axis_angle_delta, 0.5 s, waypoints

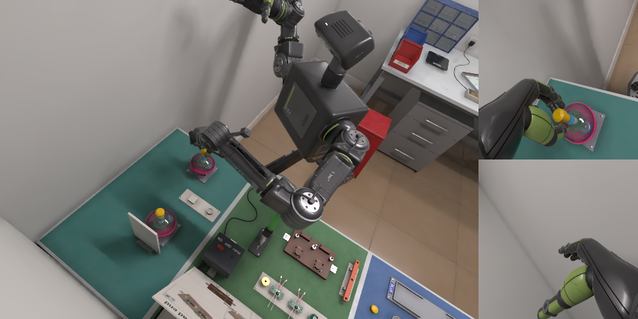R 341 -96 568, 71 70 5, 62 -65 43, 96, tips 15 -12 123, 21 106 124, 4 106 125, -13 107 122, -28 104 102. L 455 21 126, 0 1 -100, 3 100 1, 24, tips 15 -28 123, 24 -67 125, 5 -67 124, -10 -43 56, -22 -41 51. Base. Camera 682 552 856, -36 -50 -79, -91 36 19

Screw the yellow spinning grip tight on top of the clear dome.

right position: 0.0 0.0 0.0; rotation: -0.92 0.11 -0.38 0.1; thumb: 0.0 0.0 0.0
left position: -0.2 -0.3 0.1; rotation: -0.01 0.00 1.00 49.1; gripper: 2.8; thumb: 0.0 0.3 0.1; index: 0.0 -0.2 0.0; middle: 0.1 -0.1 0.1; ring: 0.0 0.2 0.4; little: 0.1 0.1 0.5
base: 0.0 0.0 0.0
